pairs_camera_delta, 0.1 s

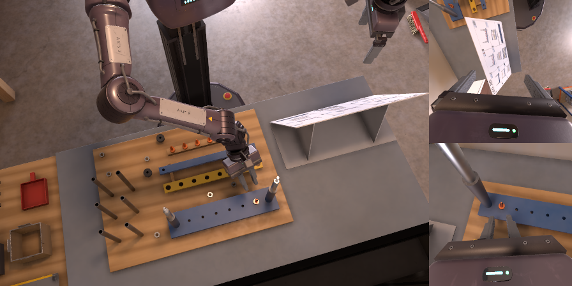R 115 131 1159, 32 77 56, -86 48 -17, 26. L 382 -261 900, 3 39 92, 6 -92 38, 110. Base. Camera 1216, -3 -39 -92

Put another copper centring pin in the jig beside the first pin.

R: position x=-23 y=-46 z=+15 rotation rx=+0.1 ry=+0.9 rz=+2.3 grip=+4 | L: position x=+0 y=+0 z=+0 rotation rx=+0.0 ry=+0.1 rz=+0.0 | base forward=+0 left=+0 turn_left=+0.0
